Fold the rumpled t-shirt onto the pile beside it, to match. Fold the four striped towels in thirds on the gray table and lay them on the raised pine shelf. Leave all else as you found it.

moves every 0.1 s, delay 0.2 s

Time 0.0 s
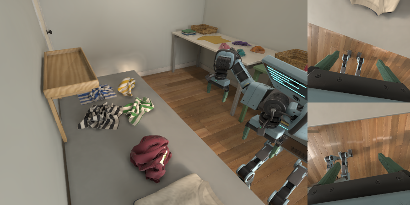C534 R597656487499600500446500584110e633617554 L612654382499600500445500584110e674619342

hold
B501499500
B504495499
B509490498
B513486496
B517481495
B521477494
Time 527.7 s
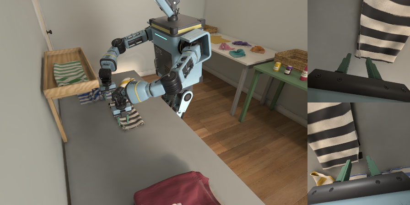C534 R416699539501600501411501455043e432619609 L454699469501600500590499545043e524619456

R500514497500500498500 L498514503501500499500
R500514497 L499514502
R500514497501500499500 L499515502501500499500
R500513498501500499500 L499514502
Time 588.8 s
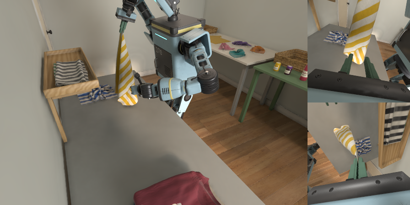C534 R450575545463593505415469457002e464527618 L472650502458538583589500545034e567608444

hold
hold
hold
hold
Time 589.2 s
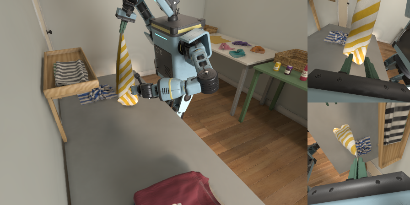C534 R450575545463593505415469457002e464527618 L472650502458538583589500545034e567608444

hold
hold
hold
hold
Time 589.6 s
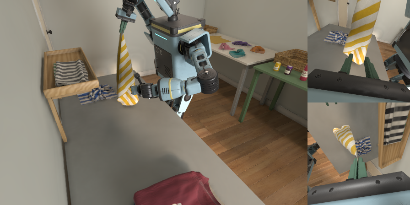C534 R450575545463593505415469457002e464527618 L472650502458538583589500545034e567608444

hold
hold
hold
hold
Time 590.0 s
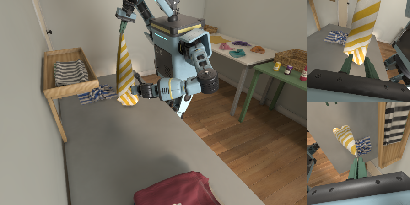C534 R450575545463593505415469457002e464527618 L472650502458538583589500545034e567608444

hold
hold
hold
hold
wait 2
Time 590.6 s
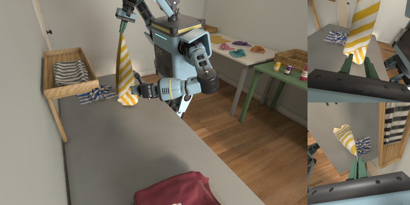C534 R450575545463593505415469457002e464527618 L472650502458538583589500545034e567608444

hold
hold
hold
hold
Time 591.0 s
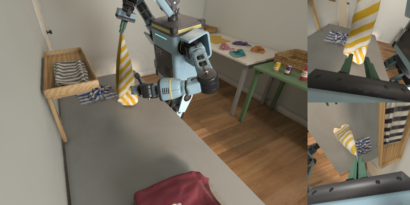C534 R450575545463593505415469457002e464527618 L472650502458538583589500545034e567608444

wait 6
R499498500501494500500
R498497500502488499500e496501506 L500500500501499500500
R498496501502486499500 L500500501501498500500
R498496500502486499500 L501500501500498500500
R498496500502486500500 L501500501500498500500
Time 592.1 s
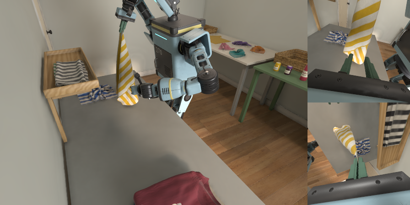C534 R450574545464593503420471447002e463527619 L472650502457537582589500546034e568608444

R498497500502486500500 L501500501500498500500
R498497500502486499500e495502505 L501500500500498500500
R498497500503486499500 L501500500500498500500
R498496500503485500500 L501500501501498500500
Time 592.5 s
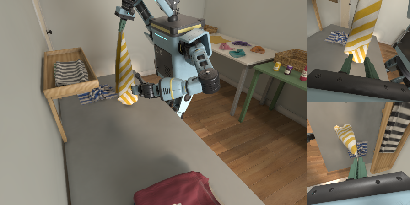C534 R449573545464593498433473431002e460529622 L472650503455537581587500549034e569608444

R498497500502486500500
R498497501502486499500 L501500501500498500500
R498497501502486499500 L501500501500498500500
R498498500502486499500e496502504 L501500501500498500500
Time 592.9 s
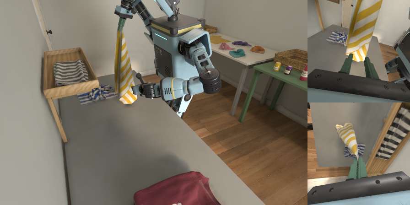C534 R448571545465594494449476418002e457530624 L473650503453537580586500551034e571608445

R498498500503486499500 L500500501
R498498500503486499500 L501500501501498500500
R498499500502486499500 L501500502501498500500
R498499500502486500500 L501499501500498500500
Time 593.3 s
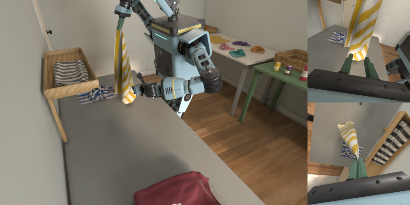C534 R447570545468594491467480408002e455532625 L473650504451537579585500553034e572608445

R499498500502486500500 L501499501500498500500
R498499500502486499500 L501500501
R498500500503486499500 L501500502500498500500
R497500500504485501500e497502501 L500500502500498500500
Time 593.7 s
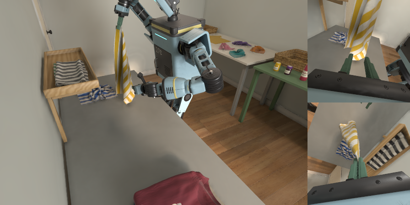C534 R447570545471595487487483402002e451534626 L473650504448536578583499556034e573607445

R497500500504484502500 L501500502501498501500
R498500501504484502500 L501500502501497501500
R497500501505484502500 L501501502500497500500
R496500501505484502500 L501501502500497500500
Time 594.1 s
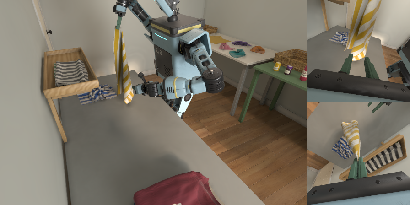C534 R445570545473595486510488401002e449536627 L474650505445535576581500558034e574608445

R496500500505485502500 L501501502500497500500
R496500500504485502500e498502500 L501501503
R497500500504484502500 L501501503500498500500
R496499501504484502500 L501500504501497500500
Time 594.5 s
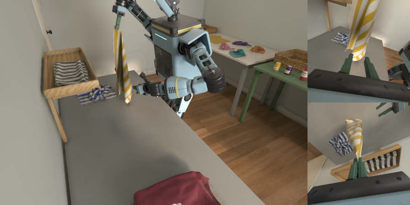C534 R444570545473595486533496406002e448538626 L474650506442535574579500562034e576607445

R496501501505484502500 L501502504501497500500
R497500500505484502500 L500501504500497501500
R498499500505484503500 L499501503
R499500500505484503500e499501499 L500501503500498500500
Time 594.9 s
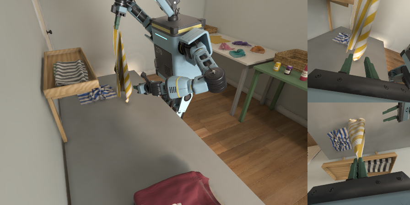C534 R442570546473595486554503416002e446539626 L474651508439534572576499565034e577607445

R499501500504485502500 L499501503500497500500
R500501500503488501500 L499501504500497500500
R500502500503490501500 L498501504500497500497
R500505500503491501500 L498501505
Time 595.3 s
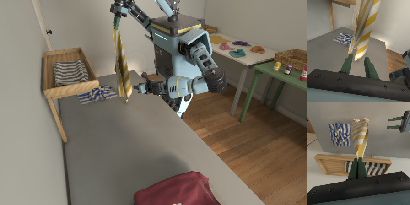C534 R441570546473595486571510431002e445540626 L474651509436534569573500568034e577608445

R500508500503492501500 L498501505501498500500
R500509500502492501500 L498501505501498500500
R500511500502491501500 L498502506500498500500
R500511501502491501500e497503502 L497502506499497500500
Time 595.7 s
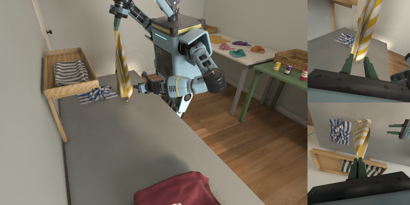C534 R441573546473595487579514441002e444542625 L473652511434534567571499570031e576608445

R500511500502492501500 L497501506
R501506500502495501500 L498500503500499500500
R500503500
R500500500500500500500
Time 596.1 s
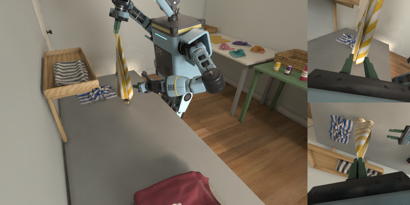C534 R441577546473595486586517451002e442544626 L472652513432534565569500572031e574608445

hold
hold
hold
hold
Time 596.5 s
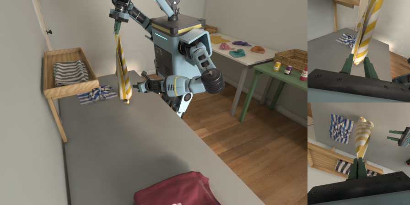C534 R441577546473595486586518452002e442544626 L472652513432534565569500572031e574608445

hold
hold
hold
hold
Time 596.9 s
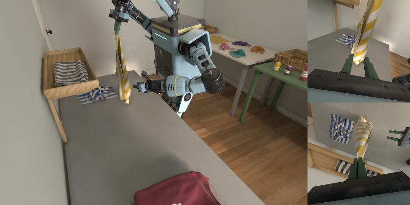C534 R441577546473595486586517452002e442544626 L472652513432534565569500572031e574608445

hold
hold
hold
hold
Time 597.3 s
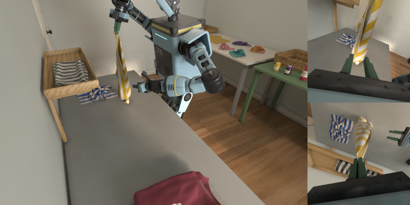C534 R441577546473595486586517452002e442544626 L472652513432534565569500572031e574608445

hold
hold
hold
hold
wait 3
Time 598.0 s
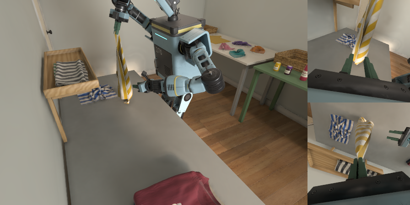C534 R441577546473595486586517452002e442544626 L472652513432534565569500572031e574608445

hold
hold
hold
hold
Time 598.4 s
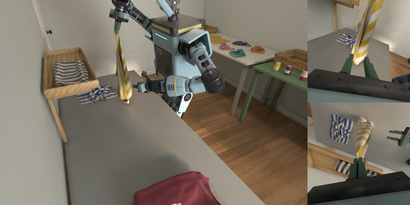C534 R441577546473595486586517452002e442544626 L472652513432534565569500572031e574608445

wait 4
R503500501501498501500 L495498504500503500500
R505499502501496501500 L489495508501507500500
R505499503501495501500 L487493509501509500500
R505499503502495500500 L487493509500509501497
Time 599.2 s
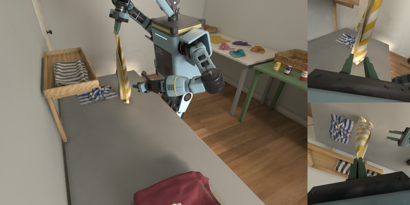C534 R442577546472595487586519453002e442544626 L470652515434534567571500570031e570609445

R506499503502494500500 L487493509500508501500
R506499503501494501500 L488493509501508500500
R506499503501495501500 L488493508501509500500
R506499503502495501500 L488493508500509501500
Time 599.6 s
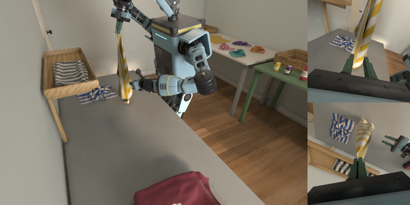C534 R445577547473595486590520461002e442544627 L465649518443533575580500561028e561611445

R506499503502495501500 L488493508500508501500
R506499502501495500500 L488493508500508500500
R506499503501495500500 L487493509501509500500
R506499503502495501500 L487493509501509500500e479511506
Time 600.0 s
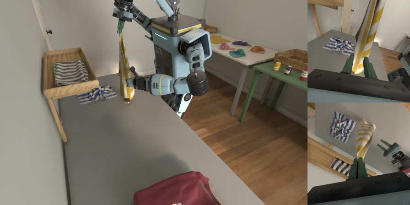C534 R447576549472595486592522468002e442543628 L459646522453532582587500550028e552612446

R506499503502495501500 L488494508500508500500
R506499503502495501500 L488494508500508501500
R506499503501495501500 L488493508501508501500
R505499503501495500500e502497503 L489494508501508500500
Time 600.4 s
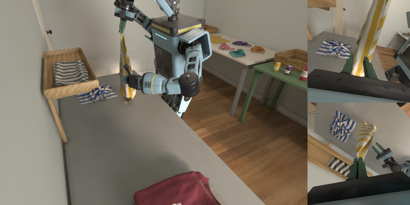C534 R450576550472595486594524475002e442543628 L454643525464532588592499538028e543616448

L493496505500505500500
R501500500
hold
hold
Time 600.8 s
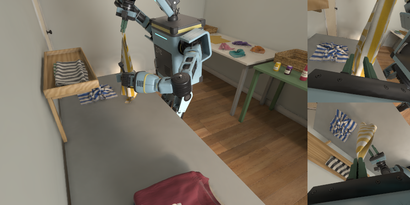C534 R451576551473595486595524480002e443542629 L450641528472531591596500529028e536616450

hold
hold
hold
hold
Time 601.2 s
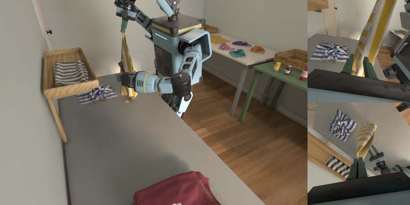C534 R451576551473595486595524480002e443542629 L450641528472531591596500529028e537616450

hold
hold
hold
hold
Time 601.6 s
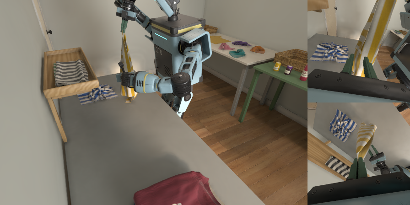C534 R451576551473595486595524480002e443542629 L450641528472531591596500529028e537616450

hold
hold
hold
hold
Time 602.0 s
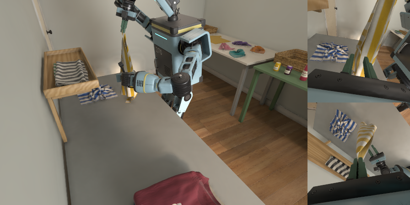C534 R451576551473595486595524480002e443542629 L450641528472531591596500529028e537616450

hold
L497501508
L494501516
L493502519
L494502517
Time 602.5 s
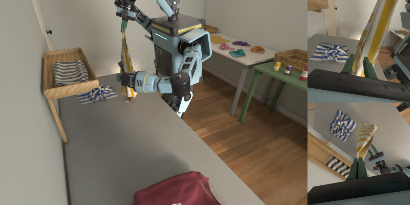C534 R452576551473595486595524480002e443542629 L449641531472531591596500529028e534617451

L495503515
L496503514
L496503514
L496503512500501500500
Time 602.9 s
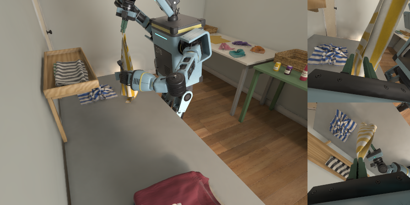C534 R451576551473595486595524480002e443542629 L447642538472531591596500529028e530618454

L497503511
L497502510
L498503509
L498503507
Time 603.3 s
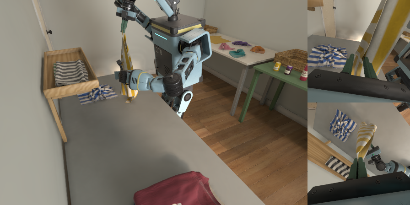C534 R451576551473595486595524480002e443542629 L445643543473531591596500529028e527619456

L498504506
L497504506
L496505506
L496506505
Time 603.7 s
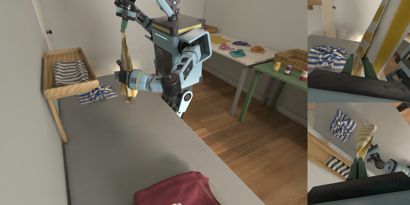C534 R451576551473595486595524480002e443542629 L444645546473531591596500528028e525621457

L497504502
hold
hold
hold
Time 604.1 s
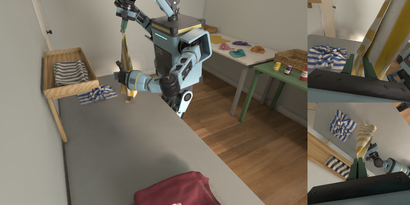C534 R451576551473595486595524480002e443542629 L443647547473531591596500528028e523622458

hold
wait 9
L500502503500500500497
L499504505
L499504505500499501496
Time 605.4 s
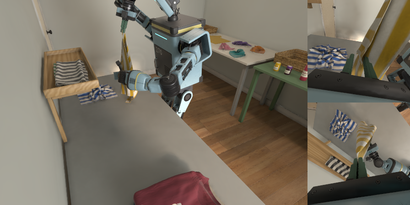C534 R451576551473595486595524480002e443542629 L443647547473531591596500529028e523622458

L499503503500499501493
L500502502
L501501501500500500494
L501500501
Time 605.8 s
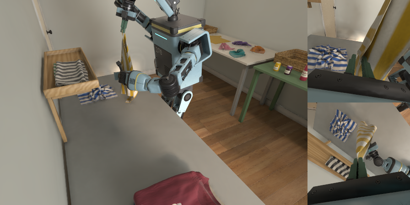C534 R451576551473595486595524480002e443542629 L442648549472531591596501529018e523623459

L501500501
hold
hold
L500500499500500500496
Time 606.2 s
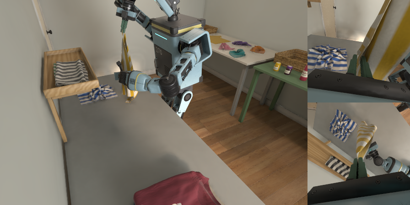C534 R451576551473595486595524480002e443542629 L443648549472531591596501529012e523623459

hold
L501500500
L501500501500500500495
hold
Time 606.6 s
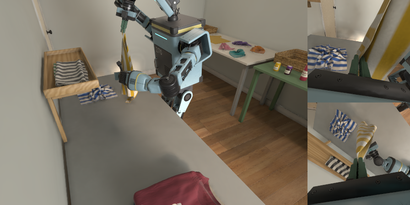C534 R451576551473595486595524480002e443542629 L443648549472531591596501529006e523623459

hold
hold
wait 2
L500500500500500500510
L500500500500500500509
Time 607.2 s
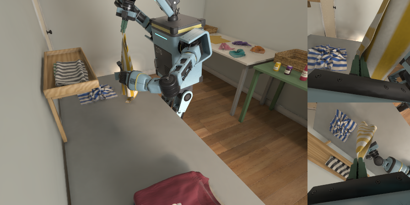C534 R451576551473595486595524480002e443542629 L443648549472531591596501529002e523623459

L499500500500500499512
L498500500
L498500499500501500500
L499499496e499497498
